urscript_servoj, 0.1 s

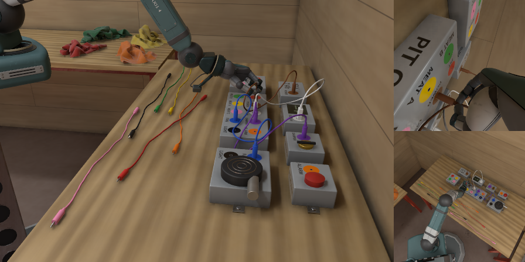R joints 36 56 92 -36 -72, 630 -452 84, 20 -86 -47, 97 23 1, 0, tips 16 37 105, 19 52 108, 7 45 63. Torso joints 681. Base. Camera -119 -1151 481, 53 71 -46, 81 -59 0
servoj([0.6322, 0.9727, 1.6111, -0.6324, -1.2577])
rq_move(255)
set_thumb([0.016, 0.037, 0.105])
set_index([0.019, 0.052, 0.108])
set_middle([0.007, 0.045, 0.063])
set_torso([0.681])
set_base([0.000, 0.000, 0.0000])

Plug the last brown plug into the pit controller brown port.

servoj([0.6323, 0.9683, 1.6163, -0.6239, -1.2606])
set_thumb([0.019, 0.051, 0.098])
set_index([0.022, 0.038, 0.099])
set_base([0.000, 0.000, -0.0002])
